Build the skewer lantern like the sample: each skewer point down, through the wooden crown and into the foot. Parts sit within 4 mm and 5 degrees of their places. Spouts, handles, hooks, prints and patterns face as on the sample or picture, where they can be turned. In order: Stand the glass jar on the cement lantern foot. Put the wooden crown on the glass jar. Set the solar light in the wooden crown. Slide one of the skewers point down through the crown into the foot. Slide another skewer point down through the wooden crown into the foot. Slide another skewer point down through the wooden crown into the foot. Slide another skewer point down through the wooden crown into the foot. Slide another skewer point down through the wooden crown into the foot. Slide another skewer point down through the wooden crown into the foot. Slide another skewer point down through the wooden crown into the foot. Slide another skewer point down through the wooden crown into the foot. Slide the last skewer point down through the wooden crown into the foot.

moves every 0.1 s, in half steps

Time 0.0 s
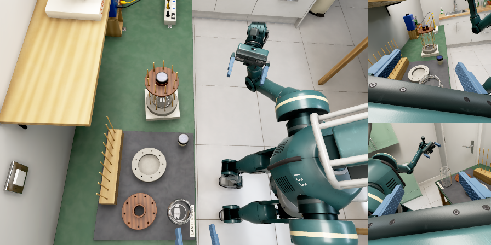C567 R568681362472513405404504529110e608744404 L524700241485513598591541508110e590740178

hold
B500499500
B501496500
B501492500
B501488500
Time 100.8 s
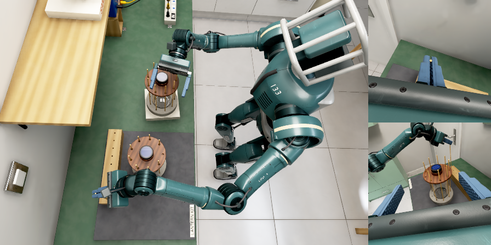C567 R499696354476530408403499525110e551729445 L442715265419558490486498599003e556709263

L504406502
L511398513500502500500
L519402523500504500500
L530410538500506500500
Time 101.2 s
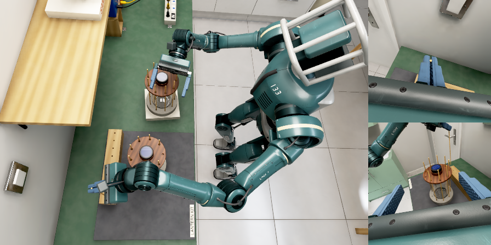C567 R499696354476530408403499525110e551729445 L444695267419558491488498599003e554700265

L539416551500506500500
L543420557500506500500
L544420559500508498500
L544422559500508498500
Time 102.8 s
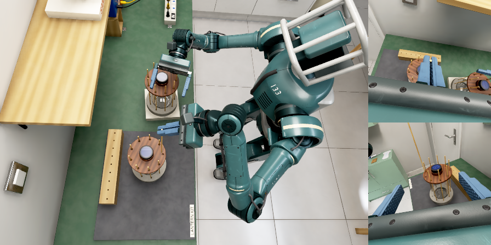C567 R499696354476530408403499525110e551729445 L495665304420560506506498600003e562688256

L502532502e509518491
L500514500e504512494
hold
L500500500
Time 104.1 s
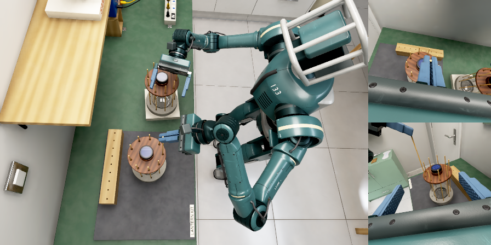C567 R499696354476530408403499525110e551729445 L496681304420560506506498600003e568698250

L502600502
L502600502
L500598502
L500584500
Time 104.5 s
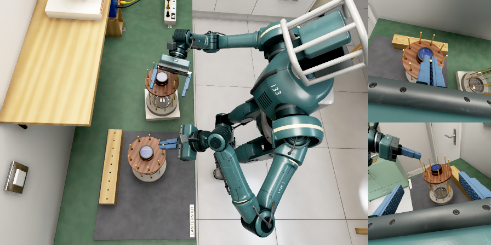C567 R499696354476530408403499525110e551729445 L496705305420560506506499600003e577705246

L500568500
L502554500
L500540500
L500530500
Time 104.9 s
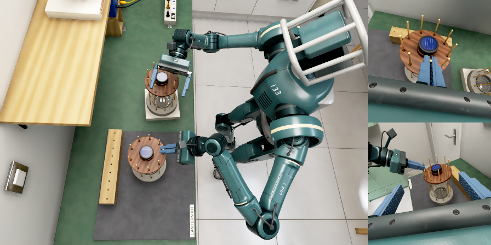C567 R499696354476530408403499525110e551729445 L496717305420560506506499600003e581708244

L500520500
L500510500
L500504500
L500504500
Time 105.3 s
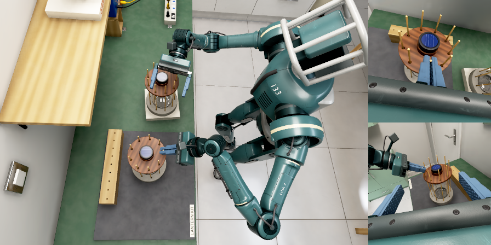C567 R499696354476530408403499525110e551729445 L496719305420560506506499600003e582709244

hold
L500500500
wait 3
L500500500500500500515
hold
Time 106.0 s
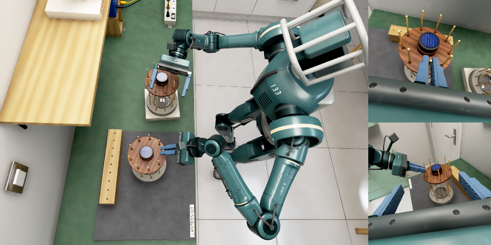C567 R499696354476530408403499525110e551729445 L496719305420560506506499600011e582709244

hold
hold
hold
L500486498
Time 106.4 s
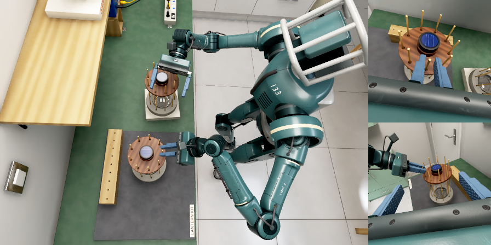C567 R499696354476530408403499525110e551729445 L496719305420560506506499600018e582709244

L502466494498500498532
L515450481
L532446464500500500500
L550454445
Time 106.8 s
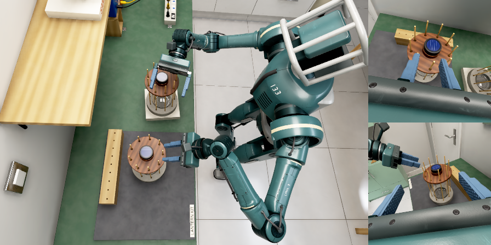C567 R499696354476530407403499525110e551729445 L499710301420560505506499600040e584705242

L561464430
L565472424
L565472424
L556476437
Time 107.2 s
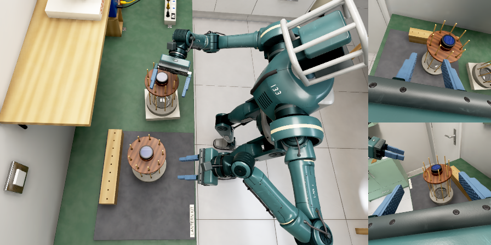C567 R499696354476530407403499525110e551729445 L514702284420560505506499600050e611690235

L543482451
L522490471
L507496488
L500502498
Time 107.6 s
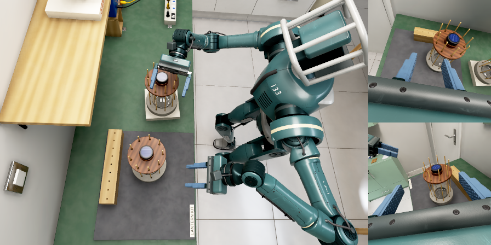C567 R499696354476530408403499525110e551729445 L518700279420560506506499600050e625683237

hold
hold
hold
hold
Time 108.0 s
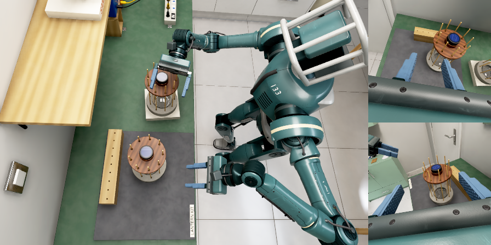C567 R499696354476530408403499525110e551729445 L518700279420560505506499600050e625683237

hold
hold
hold
hold
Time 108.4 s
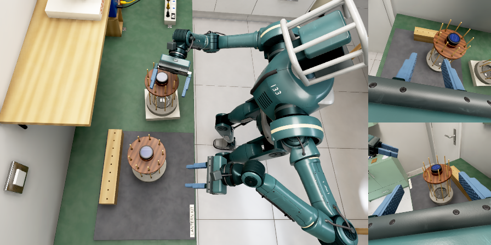C567 R499696354476530408403499525110e551729445 L518700279420560505506499600050e625683237

done
